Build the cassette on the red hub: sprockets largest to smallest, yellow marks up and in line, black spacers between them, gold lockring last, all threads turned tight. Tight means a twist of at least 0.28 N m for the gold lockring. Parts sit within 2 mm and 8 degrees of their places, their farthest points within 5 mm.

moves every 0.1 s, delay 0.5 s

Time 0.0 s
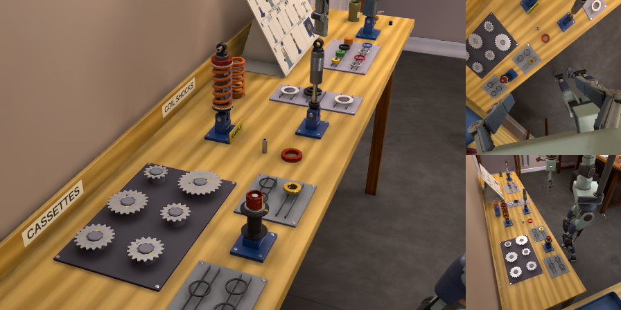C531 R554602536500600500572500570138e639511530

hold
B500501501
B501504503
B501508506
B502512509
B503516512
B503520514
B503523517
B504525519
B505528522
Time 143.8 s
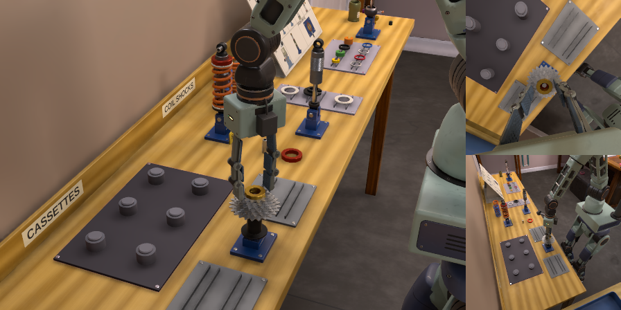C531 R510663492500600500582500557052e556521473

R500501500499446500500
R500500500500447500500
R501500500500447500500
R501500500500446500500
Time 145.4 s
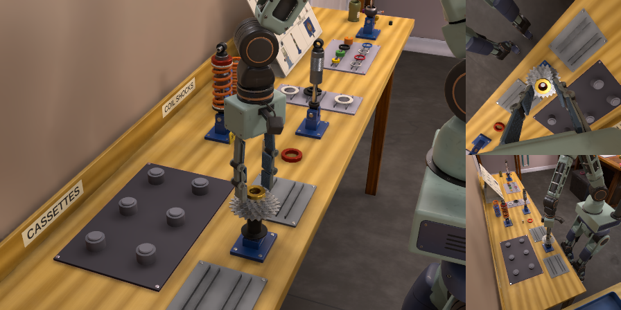C531 R510663492500600500420500439050e563523498

hold
R500500500500523500487
R500500500500545500500
R499500499500553501500
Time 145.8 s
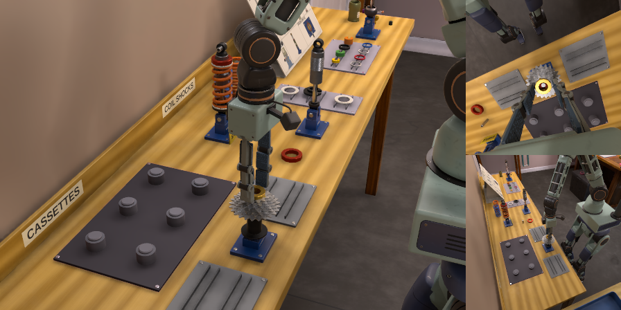C531 R510663492500600500449500414045e564524501

R500500500500554501500
R500499499500554500500
R499499499500554500500
R499499499500553501500
R499499499500554501500
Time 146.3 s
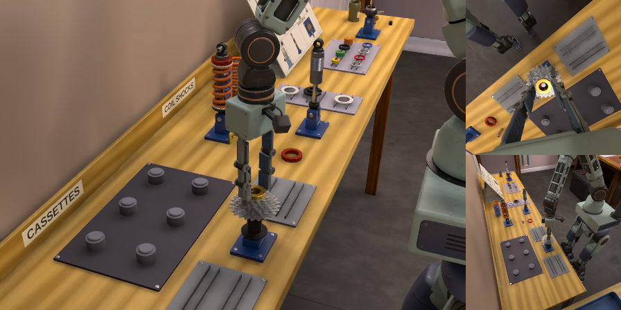C531 R510663492500600500423500436039e563523498

R499499499500554501500
R498499499500553501500
R498499499501553501500
R498499499501554501500
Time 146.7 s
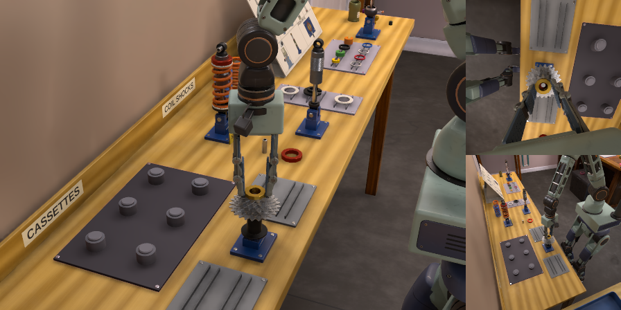C531 R510664492500600500401500513038e561522491

R498499499501554501500
R498499500501554501500
R498499500501554501500
R498499500501554501500
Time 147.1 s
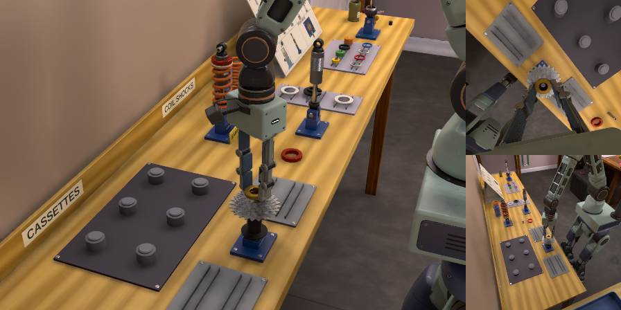C531 R511664492500600499442501581038e559521485

R498499500501554500500
R498499500501554500500
R498498500501554500500
R498498500501554500500
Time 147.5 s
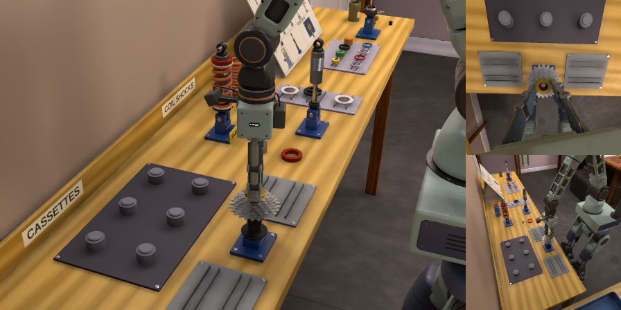C531 R511664492500600499520501598038e558521479

R498498501501553500500
R498498501500554500500
R498498501500554500500
R499498500500554500500
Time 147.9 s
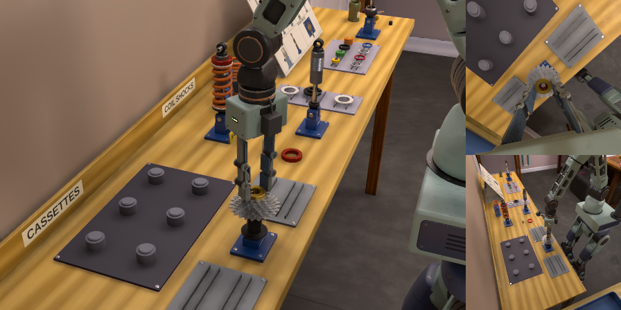C531 R511664492500600499585500552038e556521474

R499498500501554500500e494504479
R499498500500553500500
R500500499500489500504
hold
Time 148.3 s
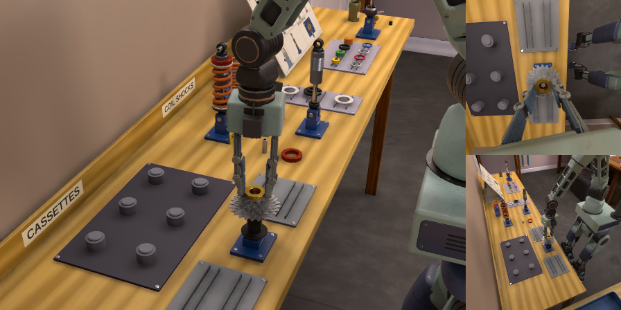C531 R511664492500600500596500473038e554522467

hold
hold
hold
R501500500500503500500
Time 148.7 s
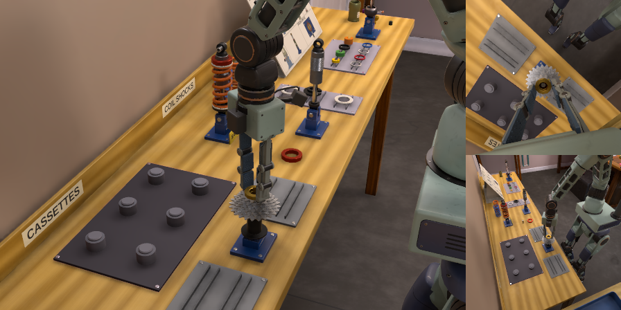C531 R510664492500600500547500412038e552523460

R501500500500508500500
R501500500500508500500
hold
hold
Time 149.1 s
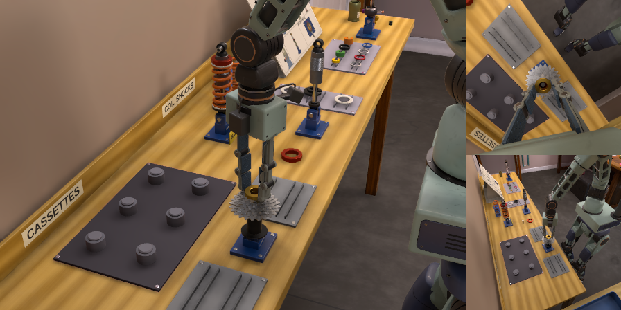C531 R510664492500600500570500428038e553523462

R500500500499509500492
R500500500499516500500
R501500500500518500500
R500500499500517500500
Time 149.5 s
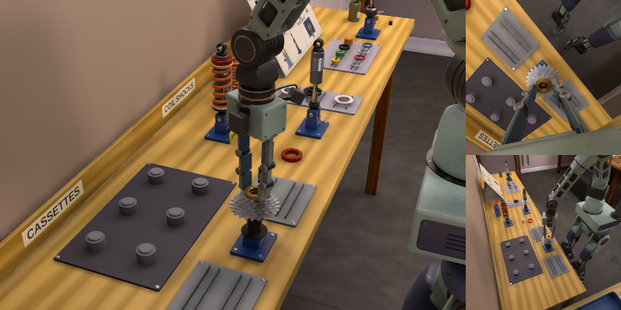C531 R510664492500600500565500424038e553523462

R500500500500513500500
R501500500
hold
hold
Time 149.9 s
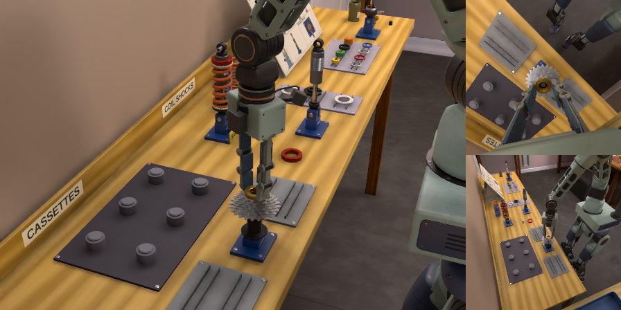C531 R510664492500600499555500417038e552523461

R501500500500503500510
R501500500500503500509
hold
hold
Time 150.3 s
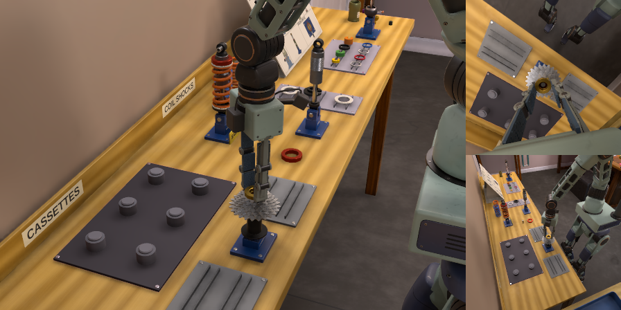C531 R510664492499600500544500410038e552523460

R499497500500501499540
R500490500500500499540
R500478500500500500540
R500465500500500500531
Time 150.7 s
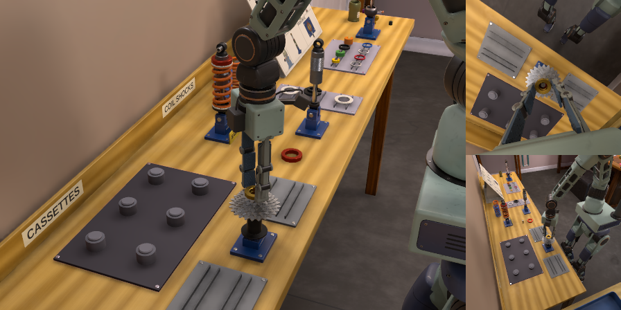C531 R511664492499600500542500409043e552523460

R500458500500500500500
R500455500
R501456500
R501459500
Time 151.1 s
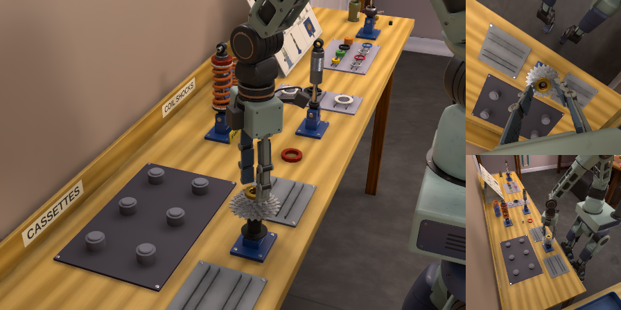C531 R510662492500600500541500409059e553523459

R500467500
R499478501
R500489500
R500496500
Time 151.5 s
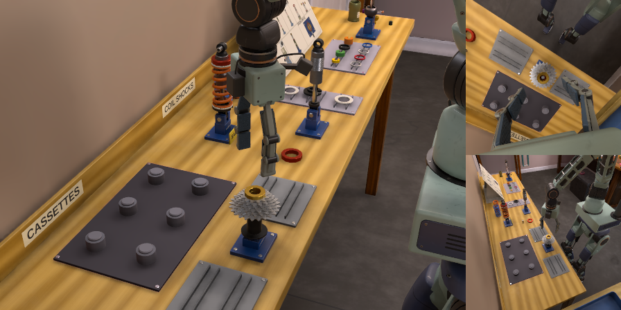C531 R510644492500600500541500409090e567516460

R500499500
hold
hold
hold
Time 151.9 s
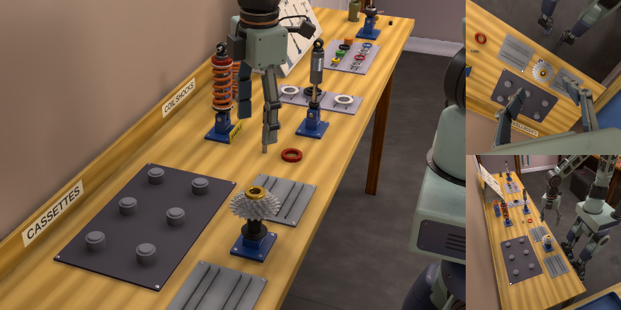C531 R511630492500600500541500409090e579512463

hold
hold
hold
hold
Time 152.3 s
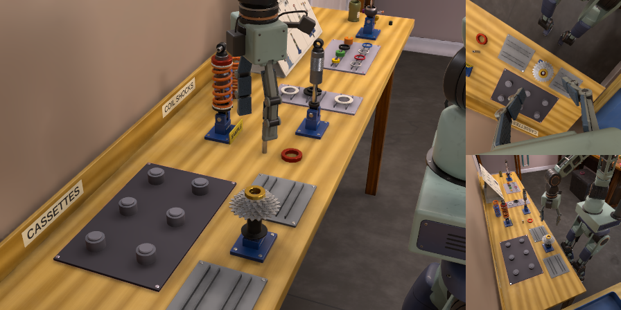C531 R511629492500600500541500409090e579512464

hold
hold
hold
hold
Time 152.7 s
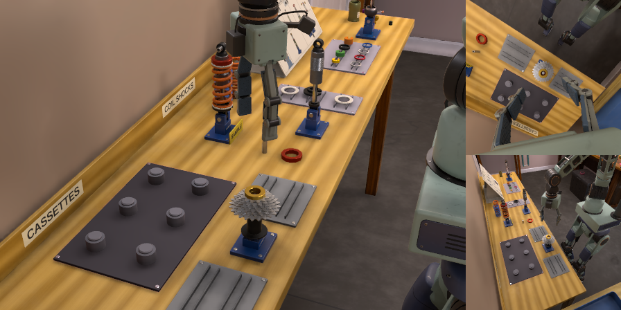C531 R511629492500600500541500409090e579512464

hold
hold
hold
hold
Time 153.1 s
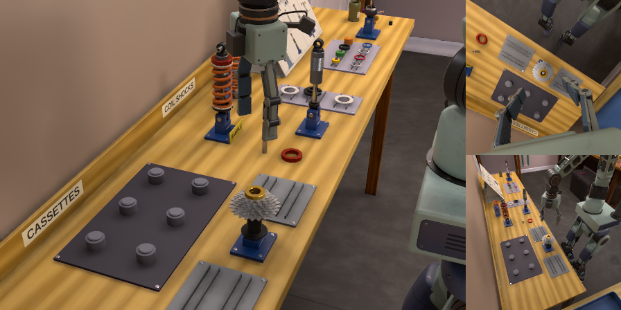C531 R511629492500600500541500409090e579512464

done
